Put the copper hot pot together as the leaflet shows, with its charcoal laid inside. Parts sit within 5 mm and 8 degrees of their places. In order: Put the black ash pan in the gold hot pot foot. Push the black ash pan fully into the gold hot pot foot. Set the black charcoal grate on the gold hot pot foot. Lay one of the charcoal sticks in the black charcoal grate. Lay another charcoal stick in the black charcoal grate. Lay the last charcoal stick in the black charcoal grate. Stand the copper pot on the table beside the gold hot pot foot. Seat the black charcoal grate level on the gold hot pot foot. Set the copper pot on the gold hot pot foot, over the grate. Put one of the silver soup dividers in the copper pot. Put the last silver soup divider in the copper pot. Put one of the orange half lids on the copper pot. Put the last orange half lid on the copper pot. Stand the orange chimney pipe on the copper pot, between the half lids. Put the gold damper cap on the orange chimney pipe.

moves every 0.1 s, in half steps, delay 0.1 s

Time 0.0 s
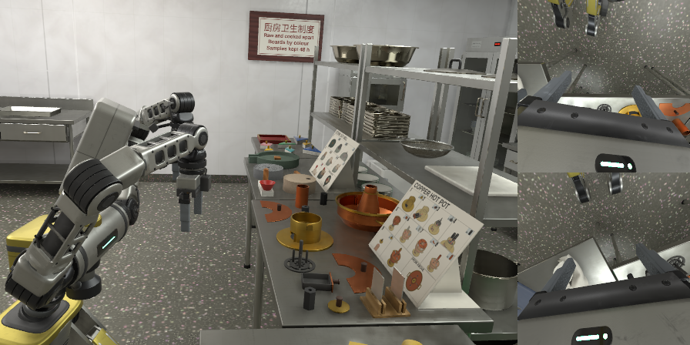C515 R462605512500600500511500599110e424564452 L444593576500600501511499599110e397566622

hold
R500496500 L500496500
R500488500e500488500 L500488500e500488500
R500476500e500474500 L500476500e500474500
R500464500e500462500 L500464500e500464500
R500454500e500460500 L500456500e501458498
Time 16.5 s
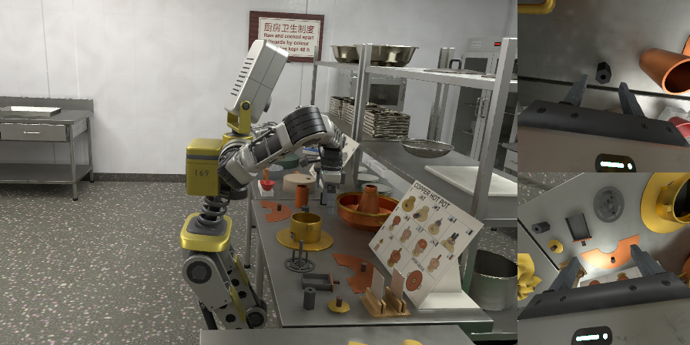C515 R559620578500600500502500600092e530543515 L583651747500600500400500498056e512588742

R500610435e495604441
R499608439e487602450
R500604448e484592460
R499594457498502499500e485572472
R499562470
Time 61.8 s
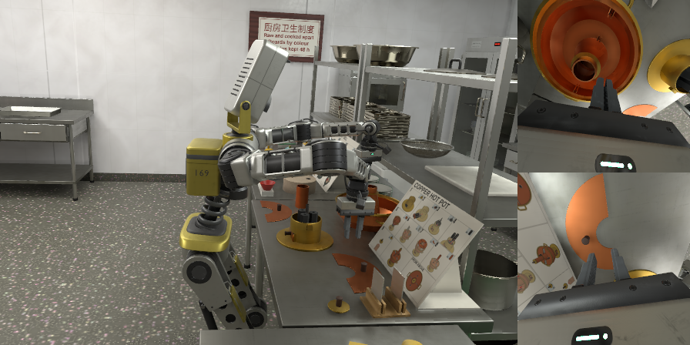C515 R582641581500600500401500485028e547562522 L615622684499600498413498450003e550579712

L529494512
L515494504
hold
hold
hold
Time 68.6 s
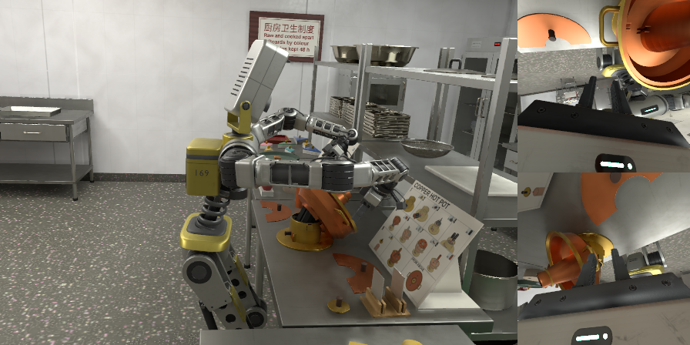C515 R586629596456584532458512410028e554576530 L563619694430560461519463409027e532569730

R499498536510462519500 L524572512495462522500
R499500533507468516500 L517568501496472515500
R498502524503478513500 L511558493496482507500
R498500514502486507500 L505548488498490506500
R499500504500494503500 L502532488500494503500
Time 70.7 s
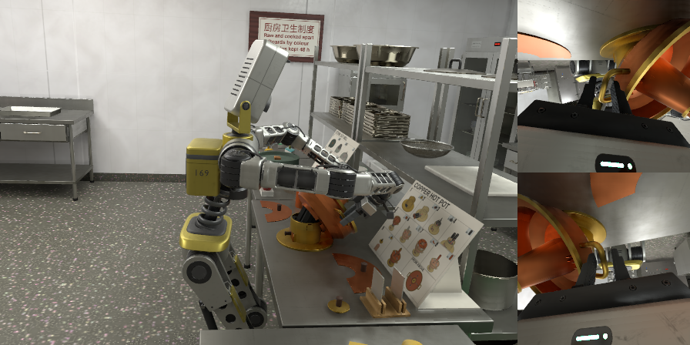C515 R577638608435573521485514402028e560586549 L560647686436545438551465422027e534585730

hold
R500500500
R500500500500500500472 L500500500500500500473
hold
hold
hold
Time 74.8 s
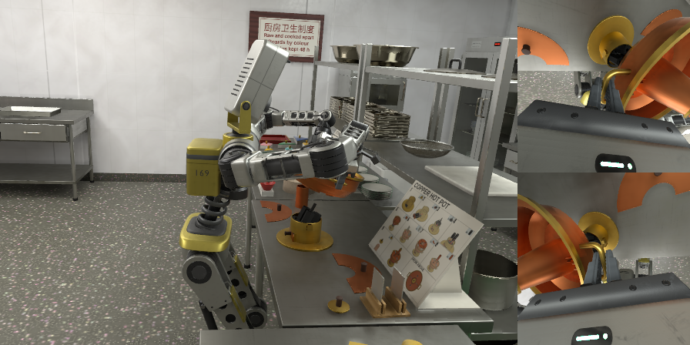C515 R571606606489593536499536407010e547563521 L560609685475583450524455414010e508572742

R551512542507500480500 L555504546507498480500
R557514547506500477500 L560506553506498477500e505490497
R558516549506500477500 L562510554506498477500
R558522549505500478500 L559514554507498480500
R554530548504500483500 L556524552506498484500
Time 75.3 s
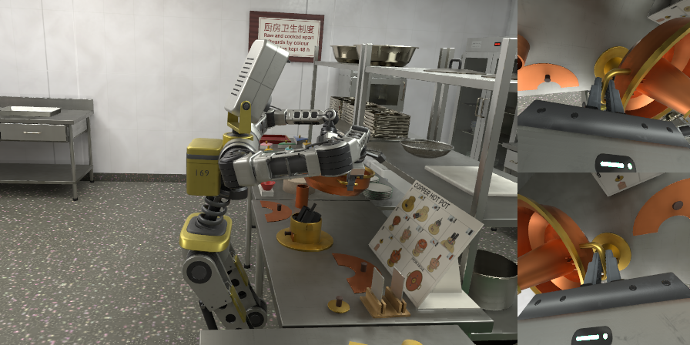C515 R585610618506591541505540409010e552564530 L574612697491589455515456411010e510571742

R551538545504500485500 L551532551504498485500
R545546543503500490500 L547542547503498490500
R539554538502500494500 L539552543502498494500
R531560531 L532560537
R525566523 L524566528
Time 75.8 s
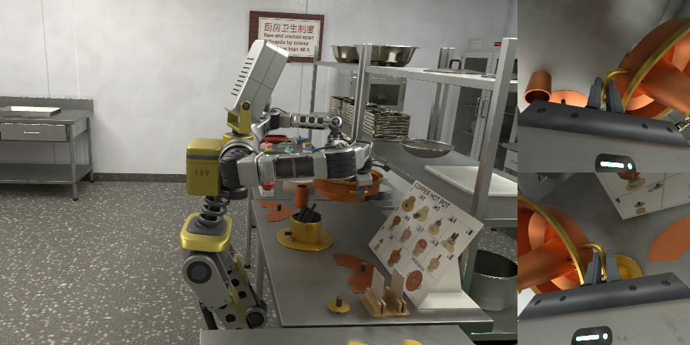C515 R598623630516589543509542410010e558571542 L588623710500590457510458410010e515572740

R515568513e509532523 L513568519
R508570506e506530515 L507568511
R503570500 L503570505
R500570497 L500568503e515514494
R498562496 L499560502
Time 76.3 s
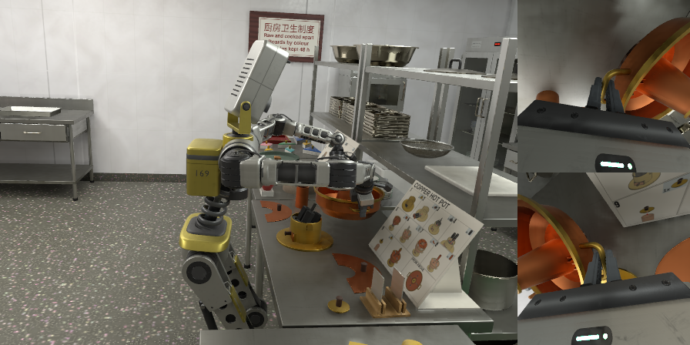C515 R602643635516589544510543410010e560580548 L592643714501590457510457410010e520578738

R498550496 L497550500
R500536497 L497538500
R500526497 L499524502
R500514497 L499512502
R498506496 L500504500
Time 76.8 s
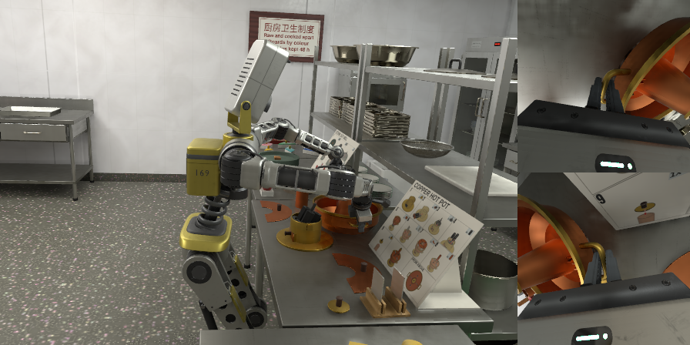C515 R602656635516589544510543410010e560588550 L591657714501591458510458410010e523581737

hold
R501500496
hold
hold
R500502497498500499518
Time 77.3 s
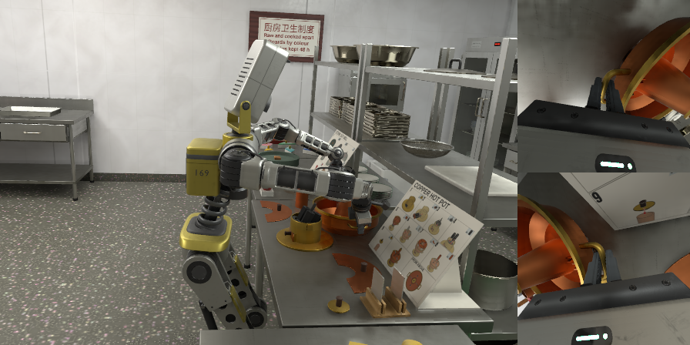C515 R602657635516588544510543410010e560588550 L592658714501591458510458410010e524582737

L499500502
hold
hold
R500500500
R498496499
R497488495
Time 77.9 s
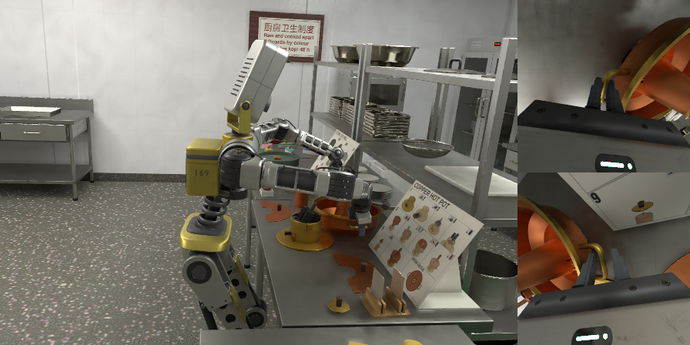C515 R602657634516589543510542410028e560588549 L592658714501591458510458410010e524582737

R496476489
R493464484
R486454483498500506500
R475446489494500510500
R462442502487498515500
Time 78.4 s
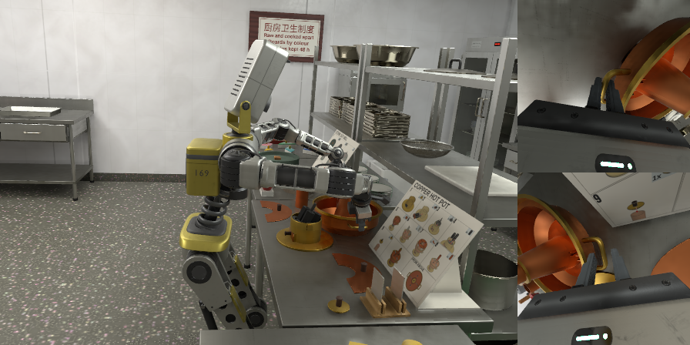C515 R600650631515589543509542410028e560584545 L592658714501591458510458410010e524582737

R450440513482498521500
R440444522478498526500
R434450526474496528500
R432460529472494531500
R429470529473494532500
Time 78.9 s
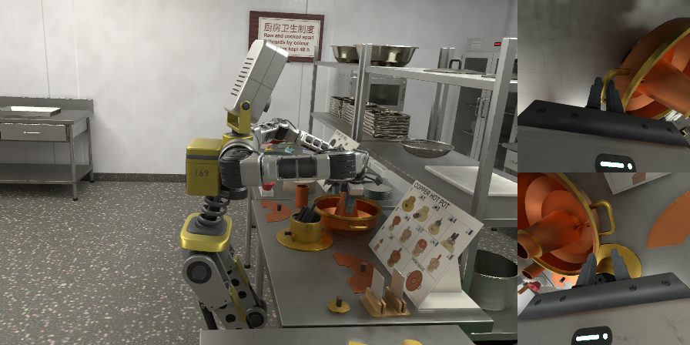C515 R586635635496596527504527404028e560573554 L592658714501591458510458410010e524582737

R429480529473492532500
R430490528472490531500
R436496527474490528500
R445498522478490523500
R463498513486494517500
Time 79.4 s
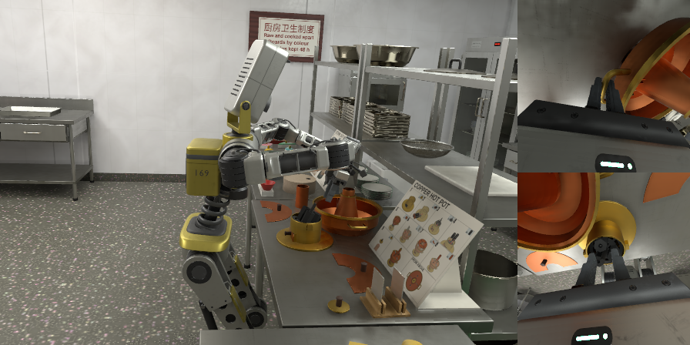C515 R567630642467595500507503400028e559572575 L592658714501591458510458410010e524582737

R478500508492496509500
R491500505496498505500
hold
R500500500
hold
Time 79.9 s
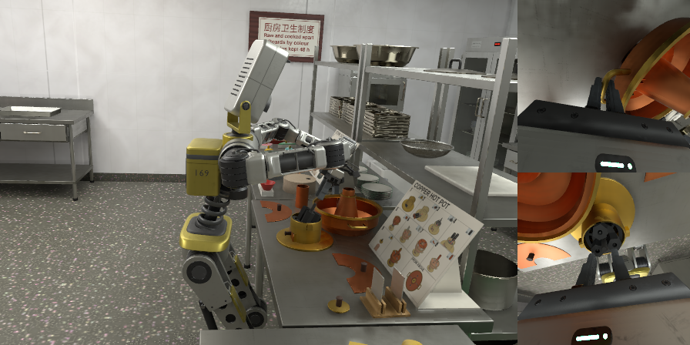C515 R561629644459591492511496401028e558574582 L592658714501591458510458410010e524582737

R500502500
R497506500
R496512499
R491522498
R487532497
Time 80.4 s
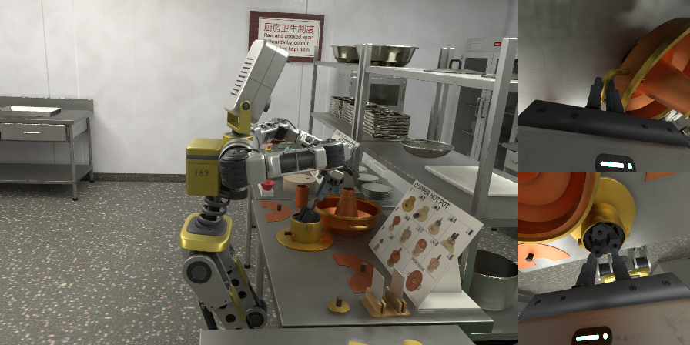C515 R561631644459591492511496401028e558575581 L592658714501591458510458410010e524582737

R483538496
R484536497501500498500
R488526498
R493516499
R497508500
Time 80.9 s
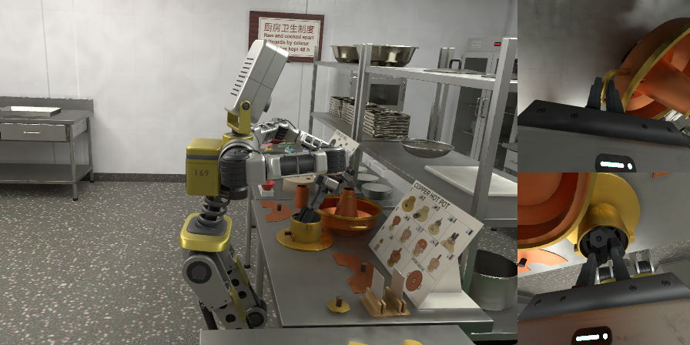C515 R557639643460591492511497401028e559578579 L591658714501591458510458410010e523582737

hold
hold
R500498500500500500472
hold
hold
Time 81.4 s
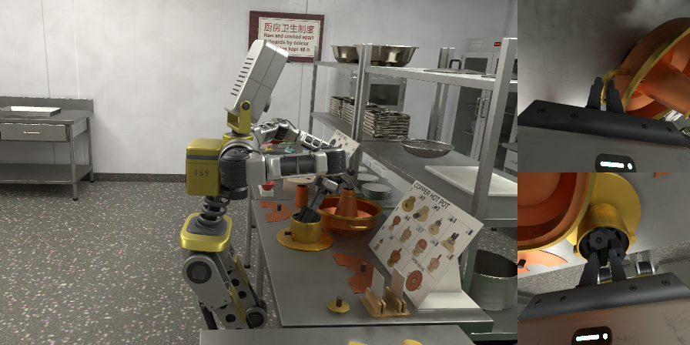C515 R557640643460591492511497401011e559578579 L591658714501591458510458410010e523582737

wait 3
R500498500
R498496499
R497492500501500496500
R496488499501502493500
R496486499501504490500
R494486498502504486500
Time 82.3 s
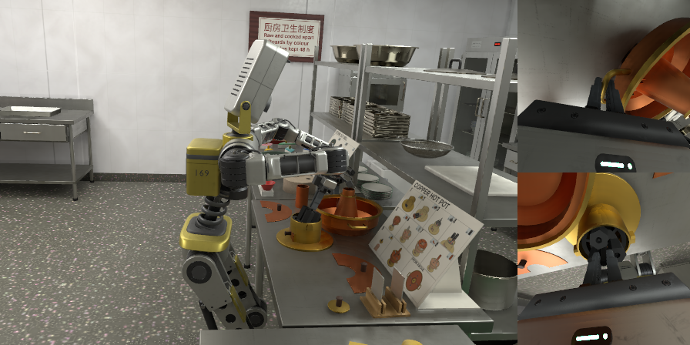C515 R556640643463593493510497401012e559577578 L591658714501590457510458410010e523582737

R491484498504504483500
R488484498504506483500
R491492498501506483500
R491496498501504483500
R488498498501506483500e494468495
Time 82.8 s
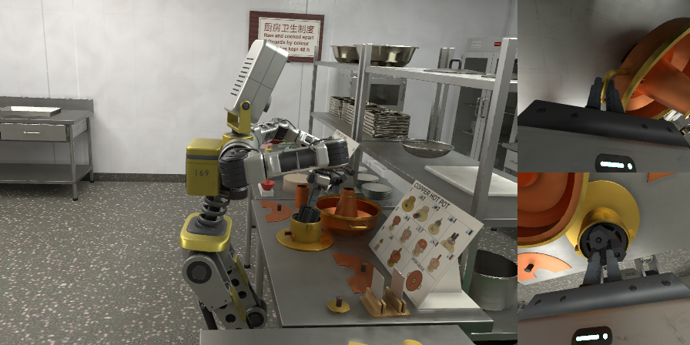C515 R555638643479598497505498400012e559570574 L591658714501590457510458410010e523582737

R488498498501506483500
R488500498501504483500
R491502498502504486500
R493506499502504488500
R494510498501504493500
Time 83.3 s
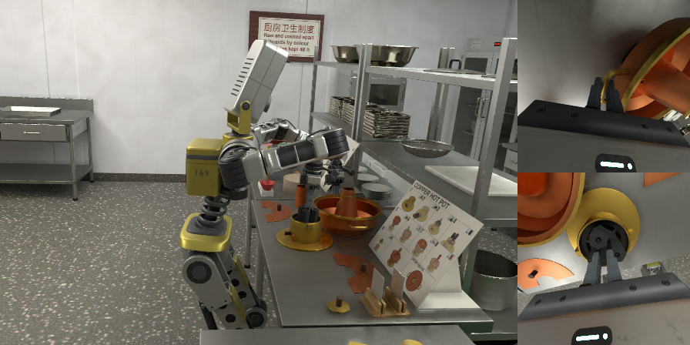C515 R552638642496600500500500400012e557563574 L591658714501590457510458410010e523582737

R496512499501502496500
R497514500
R499512502
hold
hold
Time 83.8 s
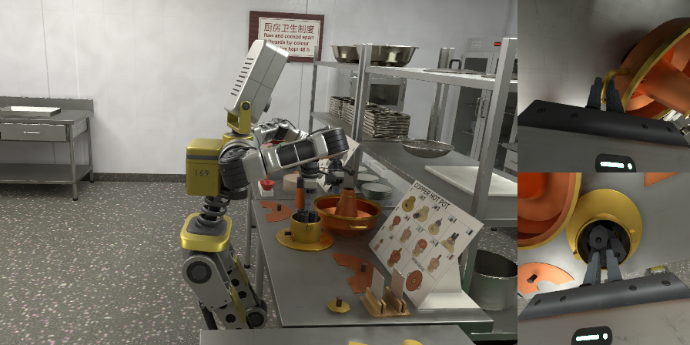C515 R551641642501600500499500400012e557563575 L591658714501590457510458410010e523582737

R501502498
hold
hold
R500504500500500500529
hold
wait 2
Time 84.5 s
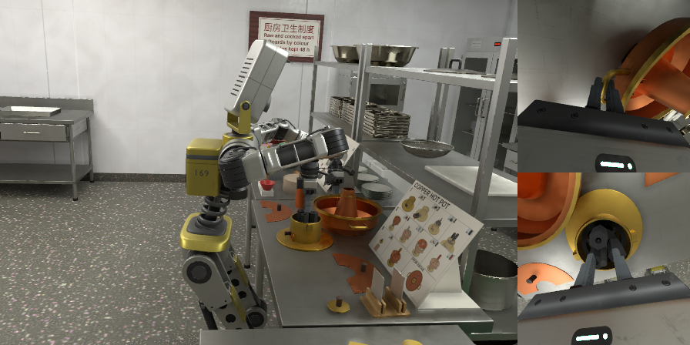C515 R551642642501600500499500400041e557563575 L591658714501590457510458410010e523582737

R503500500499502502500
R504500501499504502500
R509498502500508500500
R514498502500514500500
R520496501500518500500
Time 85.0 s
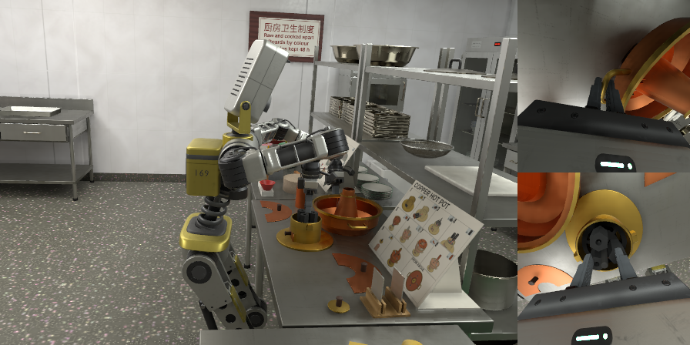C515 R553642643500600500494500400041e557563575 L591658714501590457510458410010e523582737

R522496502500522500500
R522498502500520500500
R516498503500514500500
R507498501500508500500
hold
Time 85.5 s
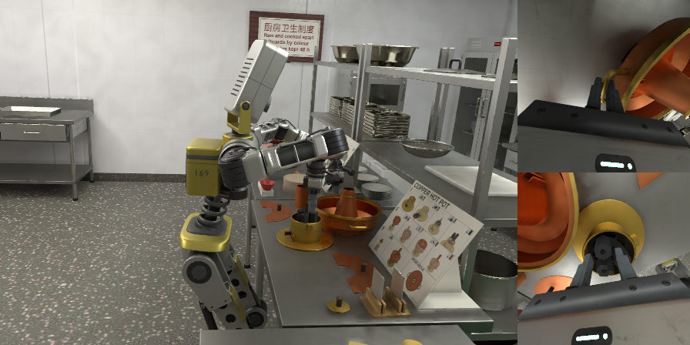C515 R557641643500600500479500402041e557563575 L591658714501590457510458410010e523582737

hold
hold
R502508501
R503518500
R501526498
R500528500
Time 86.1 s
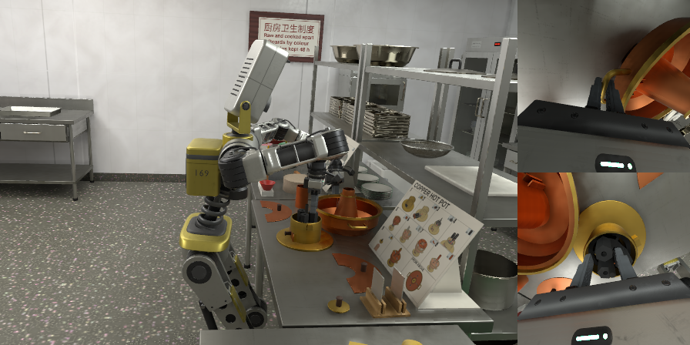C515 R558643643500600500477500403041e557564575 L591658714501590457510458410010e523582737

R499522502
R500514500500500500460
hold
hold
hold
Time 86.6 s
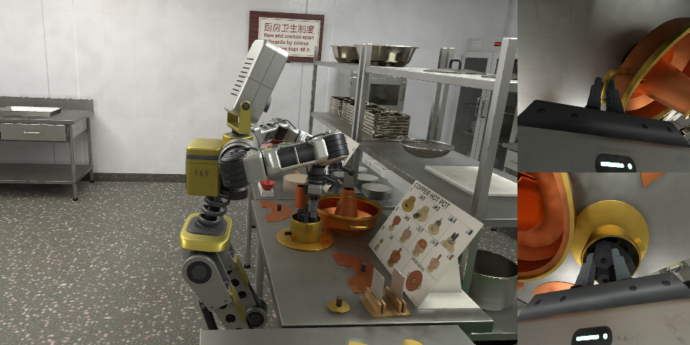C515 R558647643500600500477500403030e558566576 L591658714501591457510458410010e523582737

hold
R500502500500494500500
R500502500500488500500
R500502500500476500500
R498502499499466502500
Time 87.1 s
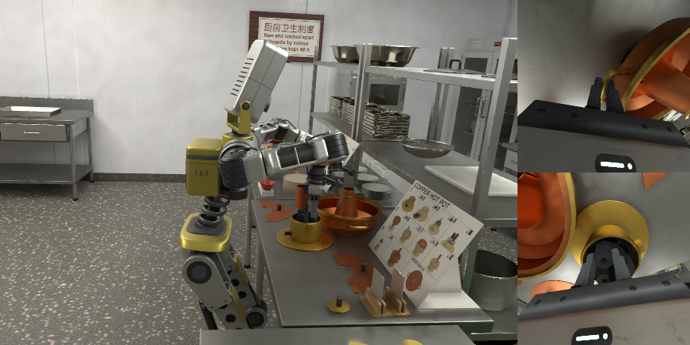C515 R558647643500600500484500401030e558567575 L591658714501591457510458410010e523582737

R500502500498462499500
R500500500498464499500
R500502500500472500500
R500502500500482500500
R500502500500490500500
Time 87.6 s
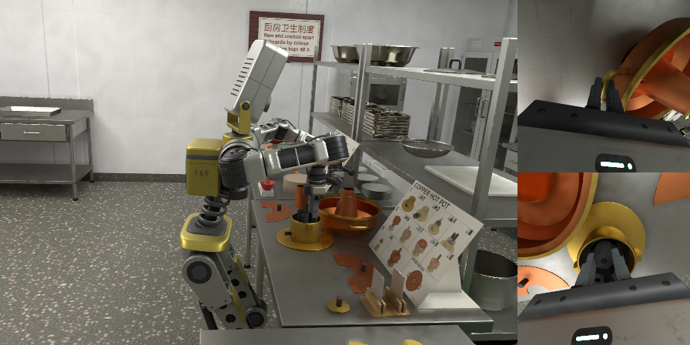C515 R558647643500600500512500401030e558568575 L591658714501591457510458410010e523582737

R500502500500496500511
hold
R500500500
hold
hold
R500492500
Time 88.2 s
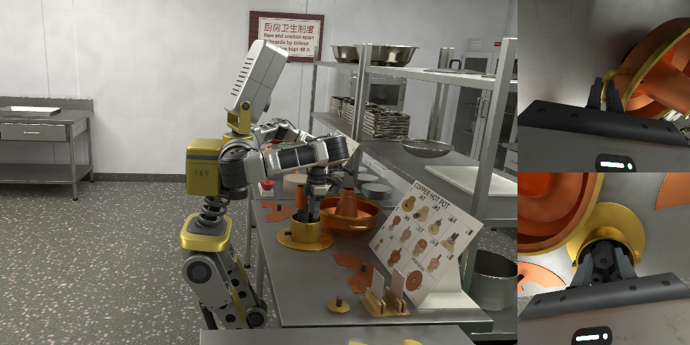C515 R558648643500600500516500401041e559568575 L591658714501591457510458410010e523582737

R500484500
R497474500500494500500
R496468499498486499500
R490474499498470499500
R482486500499454502500
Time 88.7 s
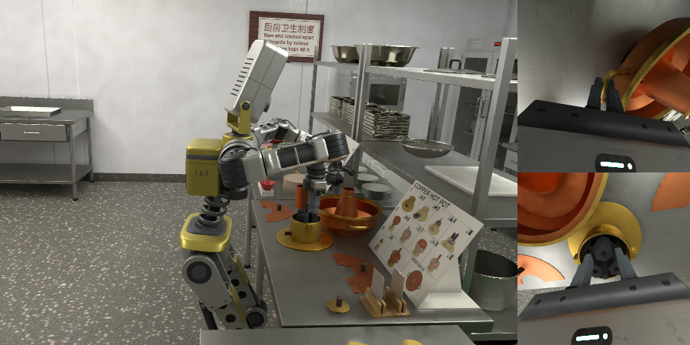C515 R557641643501600500528500404041e558565574 L591658714501590457510458410010e523582737

R478496498499442502500
R477500496500436500500
R480500493500434500500
R482500490500434500500
R486502486500434500500
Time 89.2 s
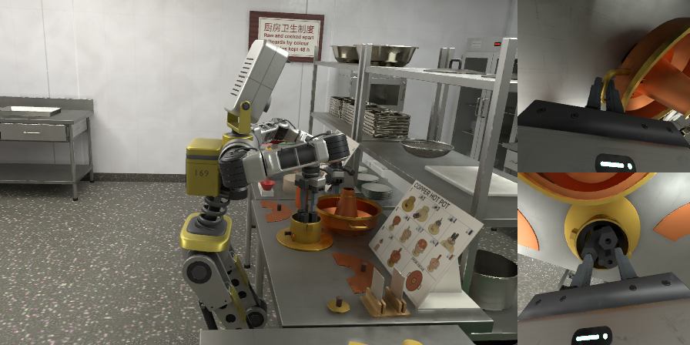C515 R551641641500600499576499435041e559566573 L591658714501590457510458410010e523582737

R491502482500434500500
R494502482500440500500
R494502482500448500500
R496502489500462500500
R498500493499478502500
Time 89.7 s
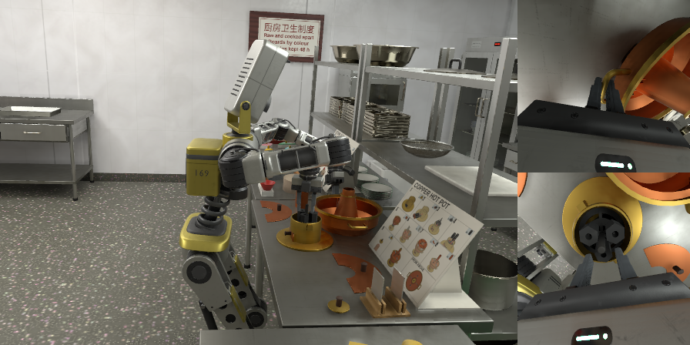C515 R549641637501600500598499479041e559568569 L591658714501590457510458410010e523582737

R498500496499490502500
hold
hold
hold
R499508502
R499518502502502501500
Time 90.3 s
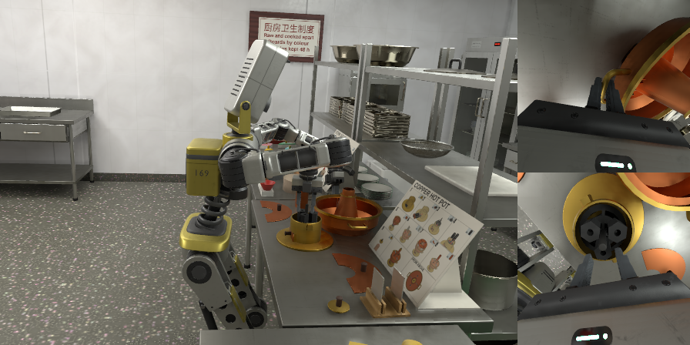C515 R549641636500600500599500486041e560568568 L591658714501590457510458410010e523582737

R499524502
R500526500
R500522500
R500514500
R502506501
